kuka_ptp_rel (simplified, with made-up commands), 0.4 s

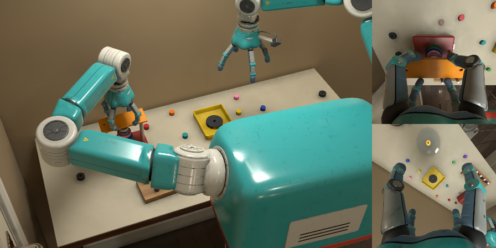R joints 143 25 -118 80 -27 71 146, 419 11 306, 0 0 -100, 0 100 0, 126, tips 0 -73 123, 72 0 123, 0 72 123, -72 0 123. L joints 63 84 -50 111 -83 94 3, 416 386 178, 0 -1 -100, 77 -64 1, 69, tips 0 41 122, 40 0 123, 0 -41 123, -41 0 123. Torso joints 408. Base. Camera -665 475 1230, 68 -18 -71, -26 -97 0

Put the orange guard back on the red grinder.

R: PTP_REL {A1 -0.04, A2 -0.01, A3 -0.01, A4 -0.05, A5 0.00, A6 0.02, A7 -0.04}
L: PTP_REL {A1 0.97, A2 -1.54, A3 -0.64, A4 -2.13, A5 0.89, A6 2.44, A7 -0.92}
L: GRIP(54.4)
L: SET_index({index_x 0.0, index_y 1.0, index_z 0.1})
L: SET_ring({ring_x 0.1, ring_y 1.0, ring_z -0.2})
